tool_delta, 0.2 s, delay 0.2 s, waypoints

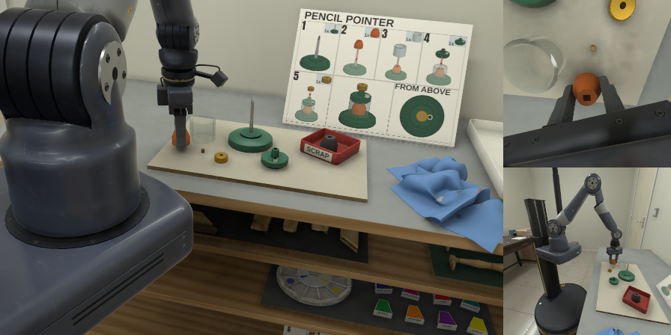R -132 413 893, 0 100 0, 19 0 -98, 37. Base. Camera 451, 3 47 88, 100 -5 0

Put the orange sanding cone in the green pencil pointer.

R501499435500499499463 B500500500
